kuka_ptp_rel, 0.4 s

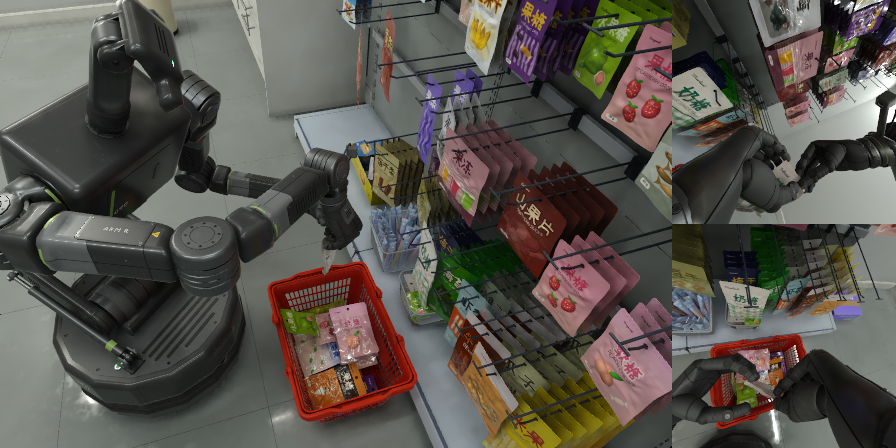R joints 118 -16 -95 69 -97 82 -93, 503 215 593, -48 5 -88, 88 2 -48, 0, tips 15 37 126, 21 51 126, 4 48 125, -12 47 122, -27 49 110. L joints 3 9 22 107 131 -48 -7, 478 263 576, 39 -86 33, -91 -41 2, 28, tips 15 -25 124, 21 -68 126, 4 -68 125, -13 -69 122, -28 -71 109. Torso joints 17. Camera 832 -413 1370, -31 62 -72, 89 46 1

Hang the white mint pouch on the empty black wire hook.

L: GRIP(18.5)
L: SET_thumb({thumb_x 0.0, thumb_y -4.0, thumb_z 0.0})
L: SET_index({index_x 0.0, index_y 5.5, index_z -0.1})
L: SET_middle({middle_x 0.0, middle_y 4.9, middle_z 0.0})
L: SET_ring({ring_x 0.0, ring_y 4.9, ring_z 0.0})
L: SET_little({little_x -0.1, little_y 4.8, little_z 0.0})
